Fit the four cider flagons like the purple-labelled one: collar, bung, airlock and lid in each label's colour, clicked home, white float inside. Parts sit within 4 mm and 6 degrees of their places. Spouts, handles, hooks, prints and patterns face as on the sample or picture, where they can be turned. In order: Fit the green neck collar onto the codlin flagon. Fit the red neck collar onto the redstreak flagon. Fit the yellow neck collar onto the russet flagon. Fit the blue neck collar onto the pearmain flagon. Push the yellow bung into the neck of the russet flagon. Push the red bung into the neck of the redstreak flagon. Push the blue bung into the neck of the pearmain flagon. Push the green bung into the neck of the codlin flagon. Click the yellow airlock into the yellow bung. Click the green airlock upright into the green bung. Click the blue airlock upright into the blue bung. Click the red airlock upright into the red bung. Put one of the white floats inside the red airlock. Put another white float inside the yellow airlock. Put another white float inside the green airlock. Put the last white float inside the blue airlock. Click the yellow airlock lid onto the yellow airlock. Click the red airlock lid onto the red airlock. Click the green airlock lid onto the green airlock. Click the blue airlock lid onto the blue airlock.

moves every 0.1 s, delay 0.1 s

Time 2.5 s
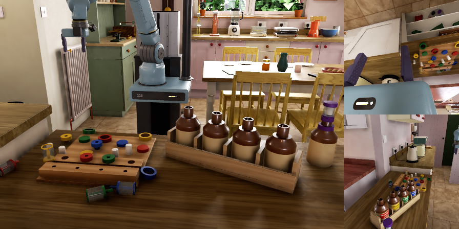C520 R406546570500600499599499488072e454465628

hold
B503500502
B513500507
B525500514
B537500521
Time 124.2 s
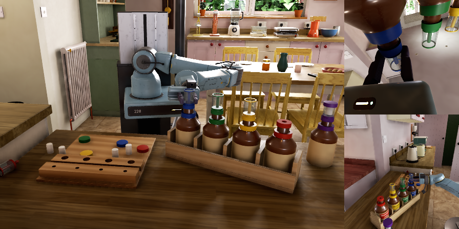C520 R520570467508503400600501508032e570572579

R501503499e501494501
R501501500503500500500e501490500
R501500502e500491500
R502500505
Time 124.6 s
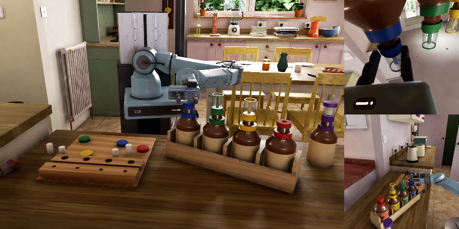C520 R521570467507507400600502507042e570572579

R501498513
R499497521501500500500
R497497523502500497500
R494497521503499493500
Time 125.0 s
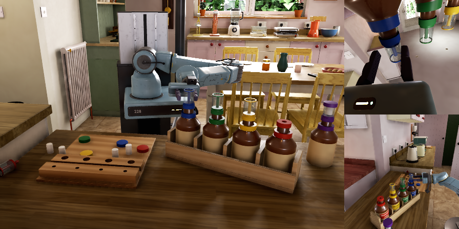C520 R521569474507508401600501508042e571570584

R488499512506498485500
R483502502510499478500
R480504496513499473500e491441463
R478503494514500471500e484436457
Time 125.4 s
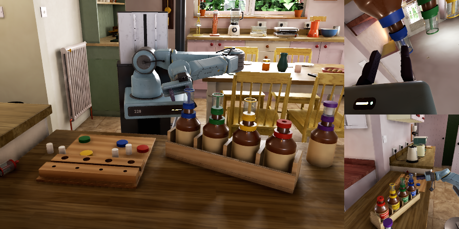C520 R515568478512517402596474508042e571557582

R475504492516502471500e477436455
R476505492516503472500e469439456
R475505492517505472500e465442460
R473505492518507472500
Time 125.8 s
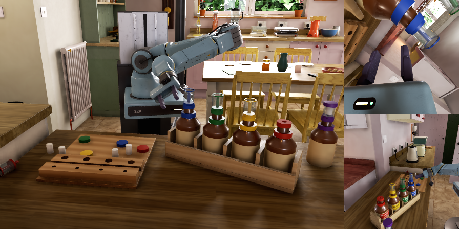C520 R505570475519530407579439497042e562530563

R472505492518509473500
R471505492518510475500
R470506491518512476500
R469506491518514477471
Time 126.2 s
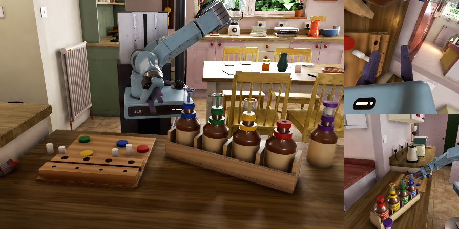C520 R493572471524545414546417469042e543508548

R467507491519516478500
R466507491519518479500
R464508490519520481500
R464508490518522483500e475498481
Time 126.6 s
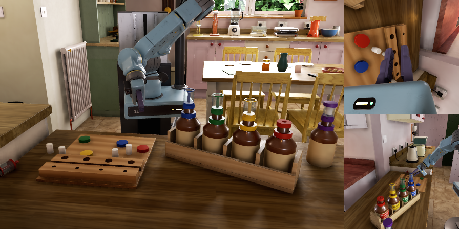C520 R479575467523560423506420440015e526498538

R463508489517524484500e479504480
R462509489516525486500
R459509489515527488500
R457509489515528490500
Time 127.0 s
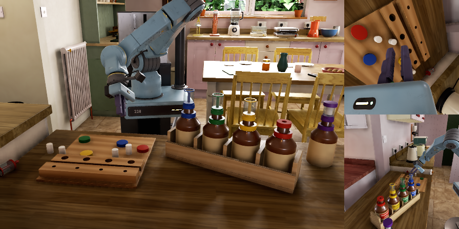C520 R460579462513576436459445427013e516498530

R456510488514530492500
R455510487512531494500e490528474
R454510487510532496500e490534472
R452511487508532498500e488538472
